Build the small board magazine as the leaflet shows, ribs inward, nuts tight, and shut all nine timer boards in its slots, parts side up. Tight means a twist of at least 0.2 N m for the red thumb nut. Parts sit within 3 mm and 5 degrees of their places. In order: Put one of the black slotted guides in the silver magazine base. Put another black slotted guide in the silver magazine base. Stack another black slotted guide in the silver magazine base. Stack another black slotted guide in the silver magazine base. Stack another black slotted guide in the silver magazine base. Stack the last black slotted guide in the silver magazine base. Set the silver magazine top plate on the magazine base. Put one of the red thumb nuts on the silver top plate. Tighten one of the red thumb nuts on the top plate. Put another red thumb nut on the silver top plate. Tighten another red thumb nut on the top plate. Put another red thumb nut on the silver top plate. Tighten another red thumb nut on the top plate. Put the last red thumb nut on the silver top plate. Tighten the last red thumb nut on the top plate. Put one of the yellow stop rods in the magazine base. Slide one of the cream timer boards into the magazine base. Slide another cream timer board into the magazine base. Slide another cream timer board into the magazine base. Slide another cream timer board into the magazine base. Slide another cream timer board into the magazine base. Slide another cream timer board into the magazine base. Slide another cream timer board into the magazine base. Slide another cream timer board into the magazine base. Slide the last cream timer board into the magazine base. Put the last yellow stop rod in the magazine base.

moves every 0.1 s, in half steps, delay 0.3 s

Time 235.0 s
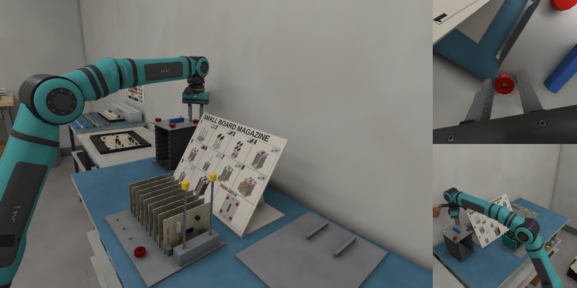C519 R479568514500600500400500505034

R500496498500386500500
R498496498500372500500
R498496498500368500500
R498498498500366502500
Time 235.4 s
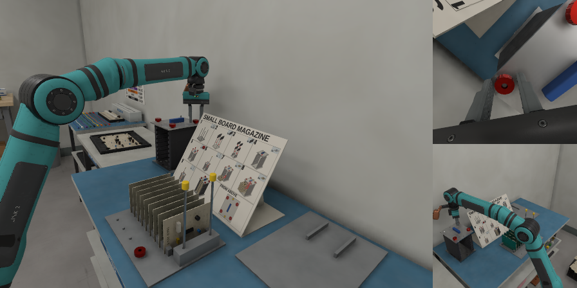C519 R479568514500600499405500468034

R500498498500368502500
R500498498500368502500
R500498498500368500500
R500498498500368500500
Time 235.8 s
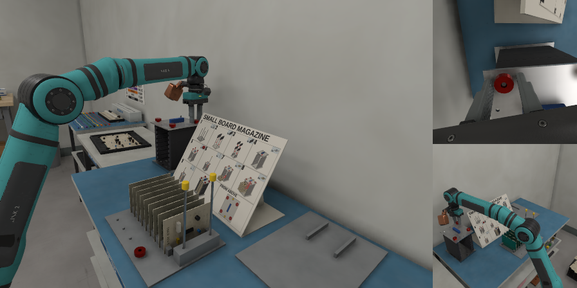C519 R479568514500600500454500411034

R500498498500368500500
R500498498500374500500
R500498498500410500500
R498496498500450498479
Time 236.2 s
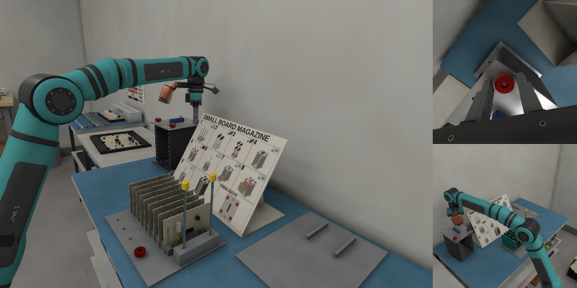C519 R479568514500600500528500404034

hold
hold
hold
R498496498500508500500
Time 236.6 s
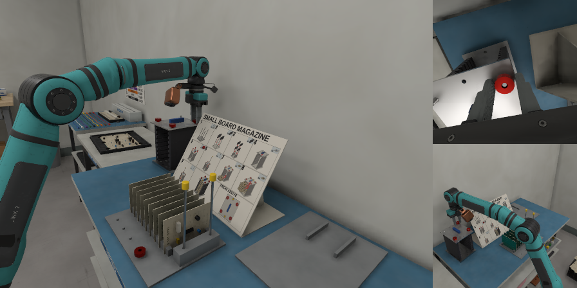C519 R479568514500600500563500422025

R498496498500544500500
R498496498500584500500
R498498498500614500500
R498498498500626500500
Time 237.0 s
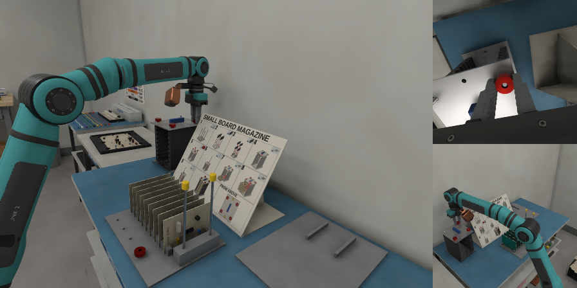C519 R479568514500600500558500419024

R498498498500630500500
R498498498500632500500
R498498498500634500500
R498498498500634500500
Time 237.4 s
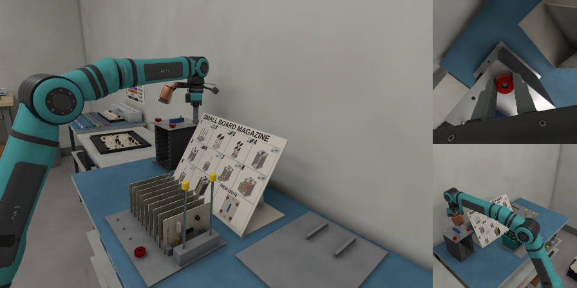C519 R479568514500600500493500400024

R498498498500632500500
R498498498500632500500
R498498498500632500500
R498498498500626500500
